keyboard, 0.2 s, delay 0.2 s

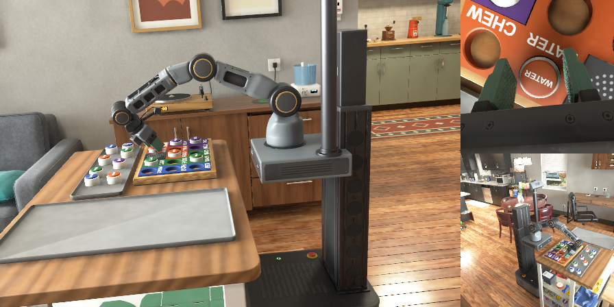R -320 437 1620, 50 78 39, 61 0 -79, 55. Base. Camera 1291, -2 29 96, 100 7 0

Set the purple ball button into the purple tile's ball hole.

> a5 r13 s4 k1 q2 j1
